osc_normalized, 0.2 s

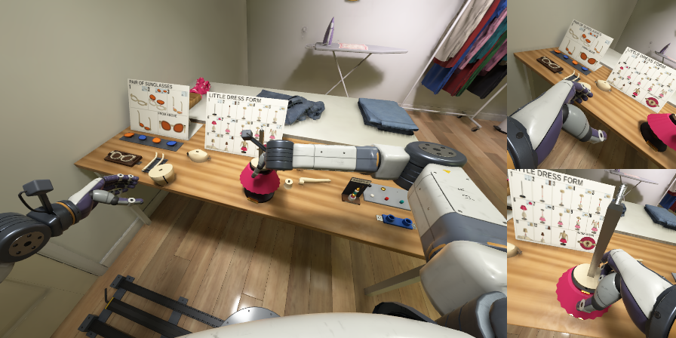R 574 -99 163, 24 36 -90, 82 -57 -1, 60, tips 15 -1 125, 15 104 124, 6 44 68, -10 41 60, -22 40 54. L 479 291 211, 34 -74 -57, -91 -42 0, 78, tips 15 0 125, 21 -93 125, 4 -93 125, -12 -94 122, -27 -95 107. Base. Head -8 46. Camera 130 -11 613, 69 -10 -72, -14 -99 0

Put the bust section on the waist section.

[-0.007, -0.013, 0.042, 0.000, 0.000, 0.000, -0.23, 0.000, 0.000, 0.000, 0.000, -0.027, 0.004, 0.000, 0.000, 0.027, 0.000, -0.009, 0.032, 0.009, -0.009, 0.023, 0.048, 0.031, -0.012, 0.000, 0.000, 0.014, -0.89, -0.001, 0.059, -0.002, -0.005, -0.045, 0.003, 0.000, -0.065, 0.000, 0.000, -0.057, 0.000, -0.006, -0.042, -0.022, 0.000, 0.000, 0.000, 0.000, 0.000]
